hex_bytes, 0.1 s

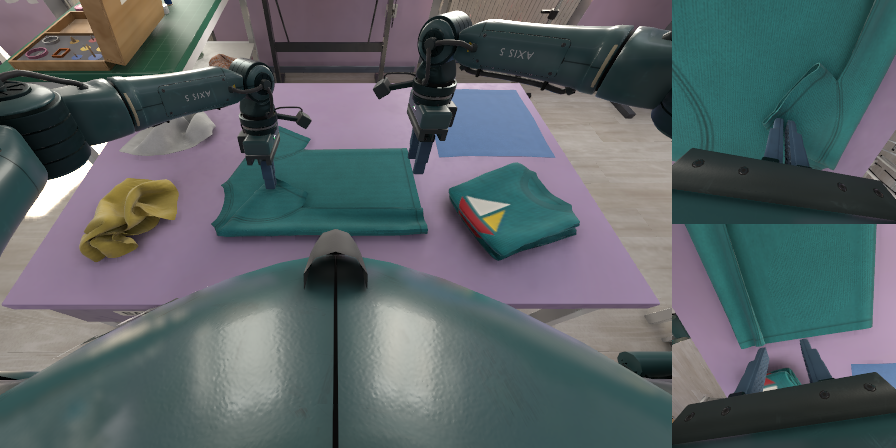R 162 399 410, 1 98 -20, 0 20 98, 44. L -146 467 412, 0 96 -26, 0 -26 -96, 5. Base. Head 0 57. Camera 1310, 0 84 54, 100 0 0

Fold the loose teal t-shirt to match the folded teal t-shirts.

8008008008008008009877FC7B37EF800800800EEA800800800800800
